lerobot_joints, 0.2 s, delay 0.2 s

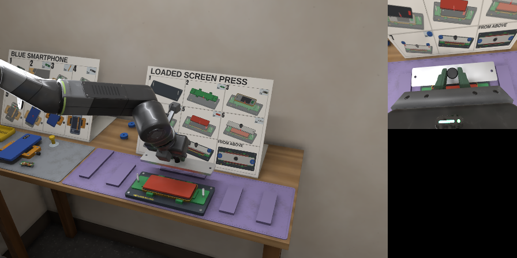R joints 22 27 82 29 46 -52, 590 -196 92, 55 14 -82, 25 -97 0, 25. Torso joints 287. Base. Camera -33 -709 677, 69 50 -52, 57 -82 -3
{"j1.pos": 22.2, "j2.pos": 26.7, "j3.pos": 82.4, "j4.pos": 28.6, "j5.pos": 45.6, "j6.pos": -52.4, "grip.pos": 23, "t1.pos": 286.8, "forward.pos": 0.0, "left.pos": 0.0, "turn_left.pos": 0.0}

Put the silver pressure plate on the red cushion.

{"j1.pos": 27.0, "j2.pos": 22.3, "j3.pos": 88.5, "j4.pos": 31.5, "j5.pos": 46.4, "j6.pos": -59.0, "grip.pos": 0, "t1.pos": 286.8, "forward.pos": 0.0, "left.pos": 0.1, "turn_left.pos": 0.0}
